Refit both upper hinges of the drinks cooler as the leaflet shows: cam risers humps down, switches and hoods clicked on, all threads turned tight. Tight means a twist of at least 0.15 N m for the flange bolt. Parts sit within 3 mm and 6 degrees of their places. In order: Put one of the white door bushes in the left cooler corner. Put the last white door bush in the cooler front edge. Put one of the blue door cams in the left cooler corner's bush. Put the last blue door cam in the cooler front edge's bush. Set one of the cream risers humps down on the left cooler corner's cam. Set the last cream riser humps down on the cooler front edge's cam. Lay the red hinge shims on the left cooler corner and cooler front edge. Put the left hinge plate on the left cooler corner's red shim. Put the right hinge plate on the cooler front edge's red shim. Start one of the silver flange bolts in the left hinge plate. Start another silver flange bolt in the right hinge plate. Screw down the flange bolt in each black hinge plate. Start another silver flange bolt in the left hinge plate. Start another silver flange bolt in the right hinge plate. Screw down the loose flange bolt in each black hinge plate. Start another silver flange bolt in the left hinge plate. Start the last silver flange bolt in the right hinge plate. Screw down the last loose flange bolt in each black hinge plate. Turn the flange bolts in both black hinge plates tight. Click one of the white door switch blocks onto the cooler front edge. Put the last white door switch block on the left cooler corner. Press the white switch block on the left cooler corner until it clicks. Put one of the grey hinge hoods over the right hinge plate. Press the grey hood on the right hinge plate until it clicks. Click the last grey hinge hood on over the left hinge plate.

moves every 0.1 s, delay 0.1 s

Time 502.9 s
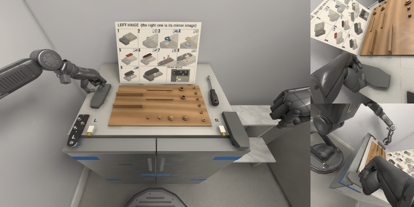C548 R593579297500600500400500504000t521544580i517548624m506543575r490540566l478539559e640551229 L433605363497600504416500445007t517469606i518437608m506457574r490460566l479461560e383557280 E500543

L502498511502532501500
L502498512502531501500
L502497512502531500500
L501497511502529500500
L500497506502519500500
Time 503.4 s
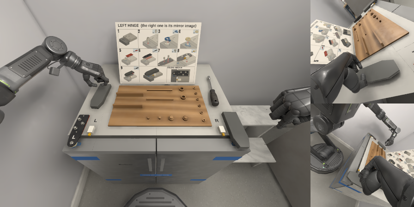C548 R593579297500600500400500504000t521544580i517548624m506543575r490540566l478539559e640551229 L434605369500600507400500492007t517469606i518437608m506457574r490460566l479461560e395559292 E500543

L500498502
hold
hold
hold
hold
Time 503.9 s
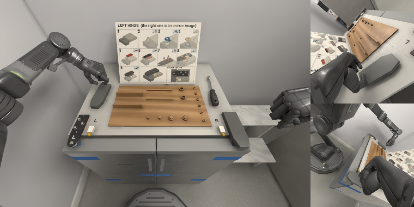C548 R593579297500600500400500504000t521544580i517548624m506543575r490540566l478539559e640551229 L434604371501600509400500509007t517469606i518437608m506457574r490460566l479461560e401558296 E500543

hold
L499500500
hold
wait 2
Lt500500501i500499502m500500501
Lt501507509i499491511m499499512
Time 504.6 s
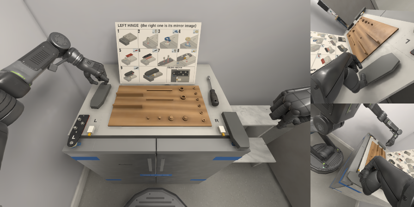C548 R593580297500600500400500504000t521544580i517548624m506543575r490540566l478539559e640551229 L434605371501600509400500508007t517469607i518437608m506457574r490460566l479461560e402559297 E500543

Lt501522517i501475517m498489532
Lt498536516i504464514m498461547
Lt500535508i504467505m501439538
Lt497523500i506482499m502453519
Lt498510498m502471503
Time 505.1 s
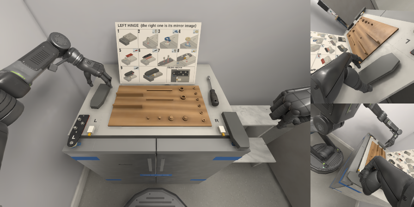C548 R593580297500600500400500504000t521544580i517548624m506543575r490540566l478539559e640551229 L434605371501600509400500508087t517506625i521397625m505412625r490460566l479461560e402559297 E500543

Li502499500m501489500
Lm500494500
hold
hold
L499499498499500500500t500491501i500503501m500504499
L499500497496501501500t500486502i500509501m500509500
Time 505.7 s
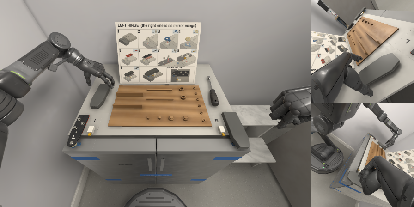C548 R593580297500600500400500504000t521544580i517548624m506543575r490540566l478539559e640551229 L434605371501600509400500508096t515512623i523394624m506394626r490460566l479461560e402559297 E500543

L499501496493501501500t500485501i500511501m500512500
L500501497493501501500t500494500i500512500m500512500
L499502497496501500500t500496500i500503500m500505500
L499503498498501500500i500504500m500505500
L499505498t500495500i501500500m500501500
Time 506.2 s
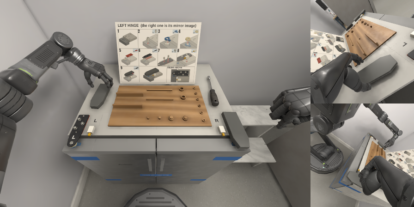C548 R593580297500600500400500504000t521544580i517548624m506543575r490540566l478539559e640551229 L434605369500600500400500510074t515497624i523408626m506408625r490460566l479461560e406558299 E500543

L500505499t500499500i500499500
L499505499i500499500m500501500
L499505499i500502500
L499505499
L499504499
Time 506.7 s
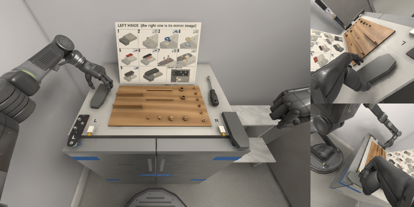C548 R593580297500600500400500504000t521544580i517548624m506543575r490540566l478539559e640551229 L434608369500600499401500510071t515495625i524408626m506410625r490460566l479461560e407560300 E500543

L500504499
L500505499
L500505499
L499505499
L499504499
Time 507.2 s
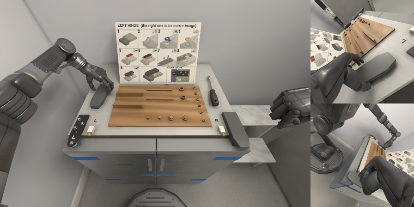C548 R593580297500600500400500504000t521544580i517548624m506543575r490540566l478539559e640551229 L434612369500600499401500510070t515495625i524410626m506410625r490460566l479461560e407561300 E500543

hold
L499500499
Lm500501500
Lt500496500i500504500m500505500
hold
Lt500496500m500505500
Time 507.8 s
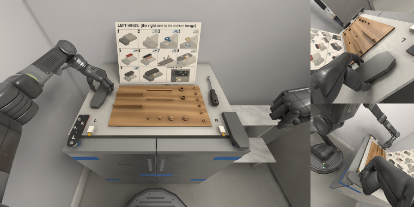C548 R593580297500600500400500504000t521544580i517548624m506543575r490540566l478539559e640551229 L434613369500600499401500510066t515494625i524412626m506413625r490460566l479461560e407562300 E500543

Lt500496500i500504500m500505500
Lt500496500i500504500m500505500
Lt500496500i500504500m500505500
Lt500501500i500504500m500502500
Li500505500m500500499
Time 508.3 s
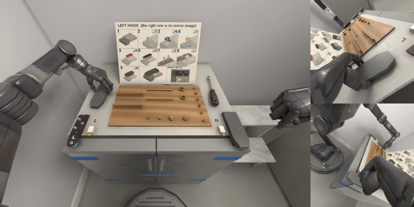C548 R593580297500600500400500504000t521544580i517548624m506543575r490540566l478539559e640551229 L434613369500600499401500510057t515489625i524417626m506419626r490460566l479461560e407562300 E500543

Li500505500
Lt500498500i500501500m500501500
Lt501483498i499506499m500508499r500500498l500499498
Lt502469495i499512498m500514497r500500497l501500497
Lt503463492i498517497m500517496
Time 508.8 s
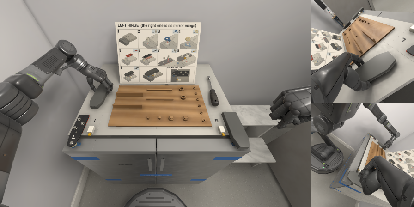C548 R593580297500600500400500504000t521544580i517548624m506543575r490540566l478539559e640551229 L434613369500600499401500510055t515490624i524420626m506420625r490460566l478461559e407562300 E500543

Li499518497m500517495r500500497l501499497
Lt503463491i498520496m499520495r500500497l501499497
hold
Li498520496r500500497l500500498
hold
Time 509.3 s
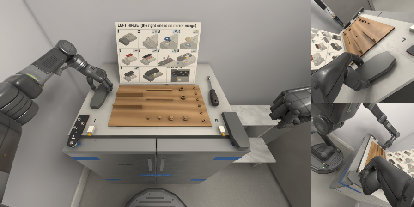C548 R593580297500600500400500504000t521544580i517548624m506543575r490540566l478539559e640551229 L434613369500600499401500510052t516488625i523421625m506421625r490460560l479460554e407562300 E500543

Lm500518495r500499497l500500498
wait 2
Lt502463490r500499498l500499499
L500498499
hold
Lr499499499l500499499
hold
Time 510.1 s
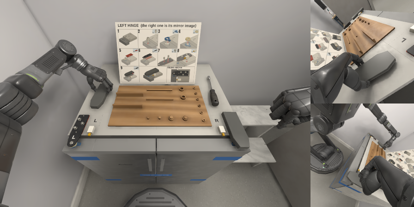C548 R593580297500600500400500504000t521544580i517548624m506543575r490540566l478539559e640551229 L434613369500600499401500510052t515488624i523421625m506421625r490458556l478459551e407562300 E500543

hold
L499493499e498493498
L499486498500499500500
L499476496
L498472491500499500500
L494475477500498500500
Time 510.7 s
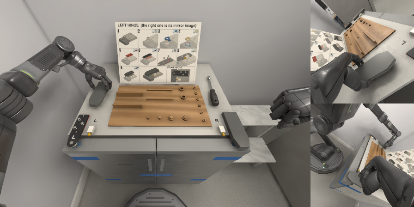C548 R593579297500600500400500504000t521544580i517548624m506543575r490540566l478539559e640551229 L434606368500600499400500509052t515488624i523421625m506421625r490458556l478458551e404557298 E500543

L490482461500497500500
L487490450
L486495445500498499500e453500453
L487499444500497499500e458498451
L487500444499497499500e463499448
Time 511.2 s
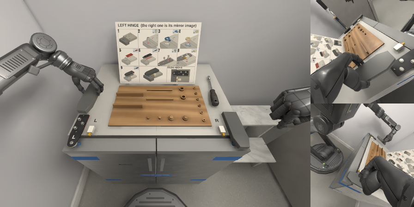C548 R593579297500600500400500504000t521544580i517548624m506543575r490540566l478539559e640551229 L429600348499600500400499505052t515488624i523421625m506421625r490458556l478458551e381557277 E500543

L488502447499498499500e471499453
L488504450499498499500
L491508460500498500500
L493512471500498500500
L496513484
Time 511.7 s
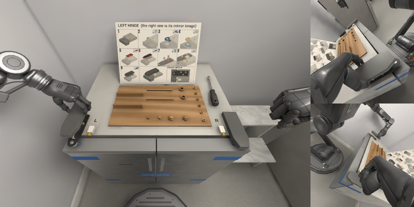C548 R593579297500600500400500504000t521544580i517548624m506543575r490540566l478539559e640551230 L424602326500600500400500501052t515488624i523421625m506421625r490458556l478458551e370556259 E500543

L498513494
L500509499
hold
hold
hold
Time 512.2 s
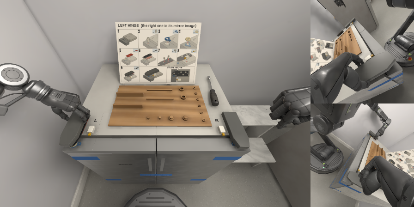C548 R593579297500600500400500504000t521544580i517548624m506543575r490540566l478539559e640551230 L423607321500600500400500500052t515488624i523421625m506421625r490458556l478458551e369557255 E500543

hold
hold
L500499501
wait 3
L501500500t501463491r500499500
L501503500499501500500
L501505500
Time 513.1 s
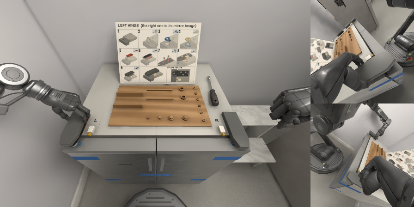C548 R593579297500600500400500504000t521544580i517548624m506543575r490540566l478539559e640551230 L423607322500600500400500500052t515488624i523421625m506421625r490458556l478458551e369557255 E500543

L501505500
L501505500
L500505499
L500505499
L500504500
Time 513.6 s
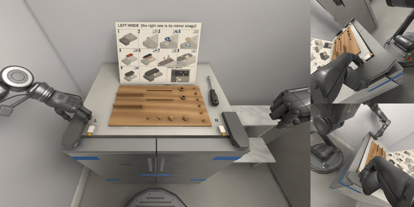C548 R593579297500600500400500504000t521544580i517548624m506543575r490540566l478539559e640551230 L423610322500600499400500501052t514488624i523421625m506421625r490457556l478458551e369558256 E500543

L500504500
hold
hold
hold
L499502499
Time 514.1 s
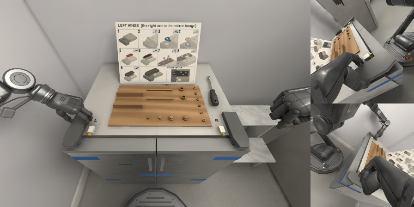C548 R593579297500600500400500504000t521544580i517548624m506543575r490540566l478539559e640551230 L423612322500600499400500501052t514488624i523421625m506421625r490457556l478458551e369559256 E500543

L498505499501499501500
L499506499
L499506499t504463490i499519496m500519494
L499508500
L499510500
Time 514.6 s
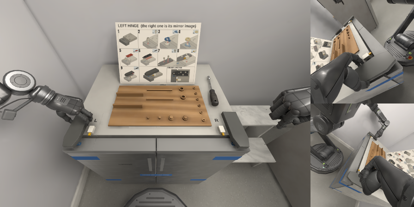C548 R593580297500600500400500504000t521544580i517548624m506543575r490540566l478539559e640551230 L423613322499600500400499500052t514488624i524422625m506421625r490457556l478458551e369559255 E500543

hold
Lt504462491i498517497
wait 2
L498506500
L498503500
L498501500
L498499500t502471495i498514498m499513497
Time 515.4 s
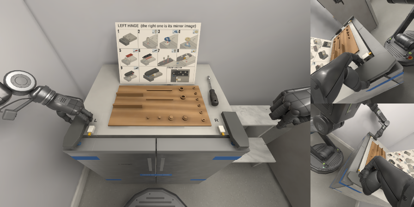C548 R593580297500600500400500504000t521544580i517548624m506543575r490540566l478539559e640551230 L423613322499600500400499500052t515489624i524422625m507422624r490457556l478458551e369559256 E500543

Lt500490499i499505499m500505499
Lt500501500i500500499m501500500
Lt500502500i500499500m500499500
L499499500t500502500i500499500m500499500
Lt500502500i500499501m500499500
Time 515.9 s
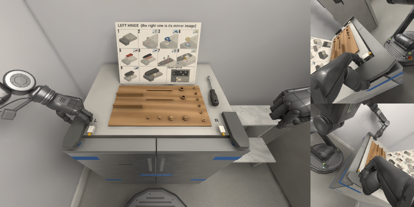C548 R593579297500600500400500504000t521544580i517548624m506543575r490540566l478539559e640551230 L423613322499600500400499500057t515491624i524419625m507419625r490457556l478458551e369559255 E500543

Lt500505500i500496500m500496500r500501501l500501501
Lt500503500i500494500m499494500r500502504
Lt500501500i500496500r500501504l501502505
Lt500498500i500499500m499499500r500501507l501501503
Ll501501503
Lr500501505l500501504
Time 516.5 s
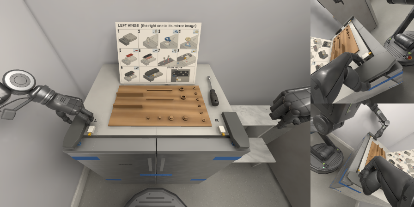C548 R593579297500600500400500504000t521544580i517548624m506543575r490540566l478539559e640551230 L423613322499600500400499500065t515493624i524414625m506414625r490459562l478460555e369559255 E500543

L500499499r500500502
L500494499r500500502l500500504
L500487499t500502500i500497500m500497500l501500502
L499479498t500508500i500492500m500492500
L498474495t500513500i499486500m500486500
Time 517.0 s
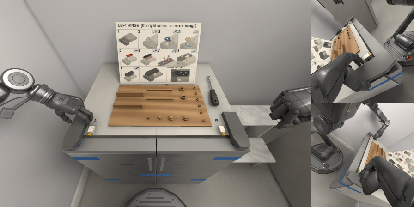C548 R593579297500600500400500504000t521544580i517548624m506543575r490540566l478539559e640551230 L423611321499600500400499500064t515493624i524414625m506414625r490460566l478461559e369558255 E500543

L494467486t500516499i499487500m500484500
L491462476
L488460469500500499500i500495499
L487461467
L488464469
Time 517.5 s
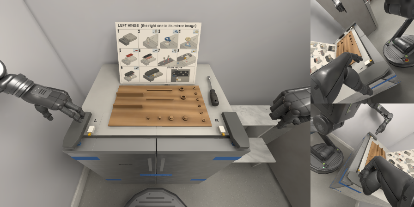C548 R593579297500600500400500504000t521544580i517548624m506543575r490540566l478539559e640551230 L419592312499600500400499500096t515510623i523398625m506396625r490460566l479461560e366553243 E500543

L489468472i500499500
L491475477
L493481482
L495491488
L497498493
